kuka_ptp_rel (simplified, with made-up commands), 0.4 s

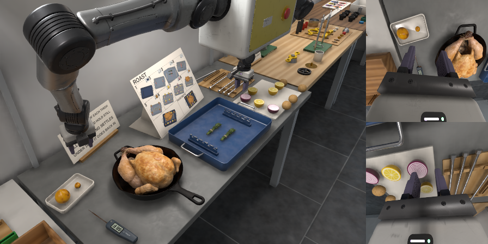R joints 6 67 -71 113 30 -53 -30, 196 -358 97, 0 0 -100, 100 5 0, 35. L joints 19 95 -77 112 48 -19 34, 266 533 230, 30 -6 -95, -22 -98 0, 50. Torso joints 583. Base. Camera -490 858 875, 54 -60 -60, -74 -67 0

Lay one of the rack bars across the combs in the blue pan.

R: PTP_REL {A1 4.43, A2 5.49, A3 0.12, A4 -9.64, A5 15.03, A6 9.31, A7 -15.99}
L: PTP_REL {A1 0.01, A2 -0.02, A3 -0.02, A4 0.02, A5 -0.07, A6 -0.01, A7 0.08}
